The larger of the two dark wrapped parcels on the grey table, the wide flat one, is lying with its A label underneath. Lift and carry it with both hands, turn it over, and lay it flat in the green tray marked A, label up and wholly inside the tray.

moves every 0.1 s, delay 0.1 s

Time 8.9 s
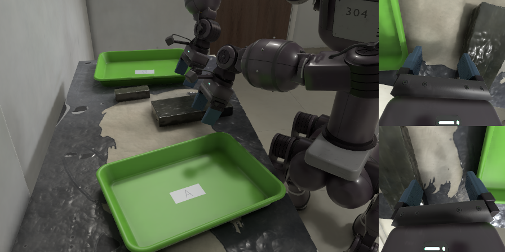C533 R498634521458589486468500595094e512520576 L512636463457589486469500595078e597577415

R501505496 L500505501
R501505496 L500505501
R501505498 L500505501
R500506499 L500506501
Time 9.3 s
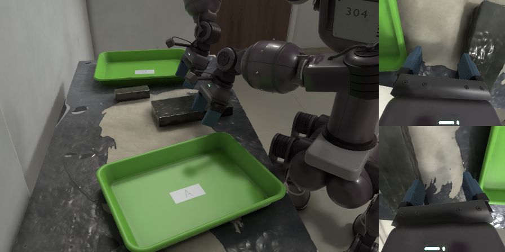C533 R499636520458590486469500595082e511522575 L512637463457589486469500595078e597578415

R500507500 L500507500
R500507500 L500507500
R500506500 L500506500
R500506500 L500506500
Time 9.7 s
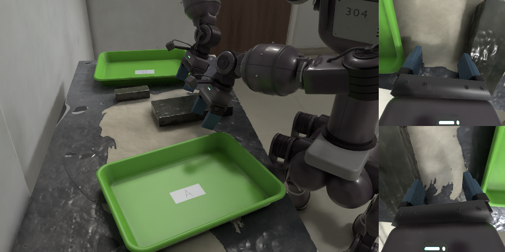C533 R499638520458590486469500595082e509525575 L512640463457589486469500595078e597580416

R500506500 L500506500
R500506500 L500506500
R500506500 L500506500
R500506501 L500506500
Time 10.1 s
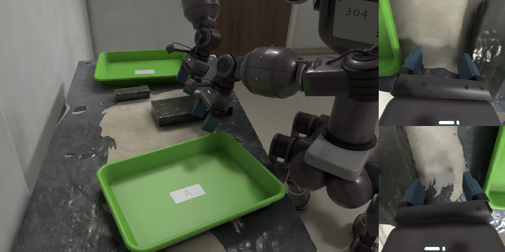C533 R499641520458590486469500595082e508527575 L512642463457589486469500595078e597581417

R500506501 L500506500
R500506500 L500506500
R501506500 L500506500
R500506500 L500506500
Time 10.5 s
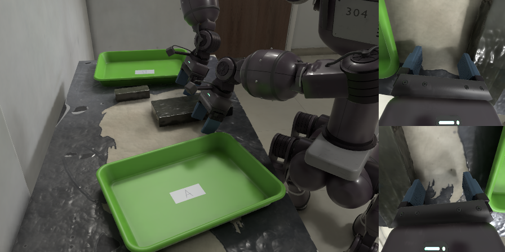C533 R499643520458590486469500595082e507530575 L512645464457589486469500595078e597582417

R500506500 L500506500
R500505500 L500506500
R500505500 L500505500e502507501
R500505500 L500505500
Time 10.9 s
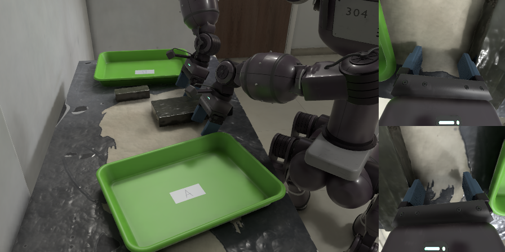C533 R499645520458590486469500595082e506532574 L512647463457589486469500595078e598583418

R500506500 L500506500
R500499500 L500500500
hold
hold
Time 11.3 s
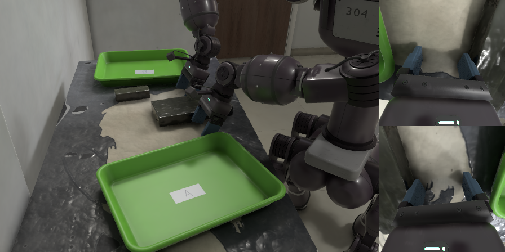C533 R499647520458590486469500595082e506533574 L512648463457589486469500595078e598585418

hold
R499500500
hold
R500499499 L500499500
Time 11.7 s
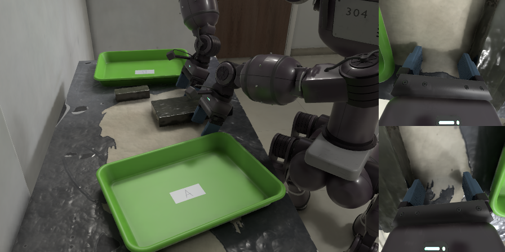C533 R499646520458590486469500595082e506533574 L512648463457589486469500595078e598585418

R501495498 L499495502
R501491495 L499490505
R502490492 L498489509
R503493490 L498492511
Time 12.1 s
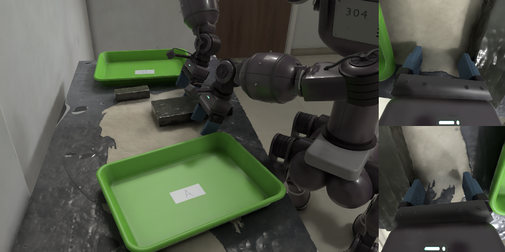C533 R499644519458589486469500595082e506531574 L512646464457589486469500595078e597583418

R503497490500500500500 L497496512
hold
R501499494 L500498509
R501499495 L501499507502501501500
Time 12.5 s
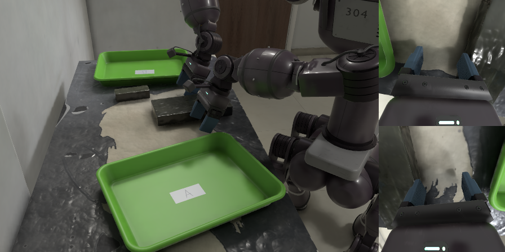C533 R499643518457590488468498595079e506531574 L511644465458589484468502595075e596582420

hold
R501498495 L501498508
R501494495 L500493508
R501488495 L500487507
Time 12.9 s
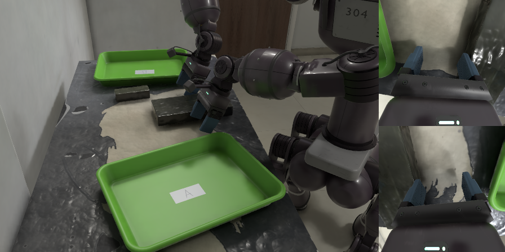C533 R499643518457590487468498595080e506531574 L511644465457589484468501595076e596582419

R501482494 L500481507
R501478494 L501477507
R501478495 L501478507
R501481495 L501481507
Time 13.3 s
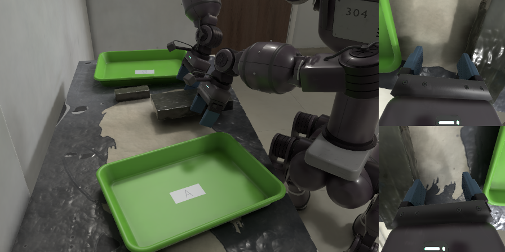C533 R499636518457590487468498595080e509525575 L511638465457589484468501595076e596579418

R501489495 L500489507
hold
hold
R501499495
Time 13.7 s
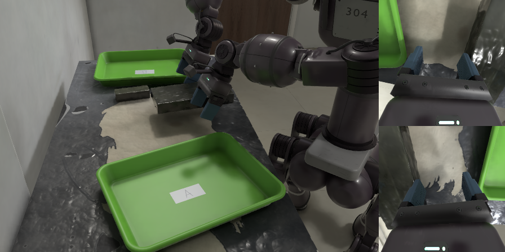C533 R499632518457590487468498595080e512520575 L511633465457589485468501595076e596576417

hold
R502499492 L501498504
R503500487 L501498499
R504501480498502500500 L501497491
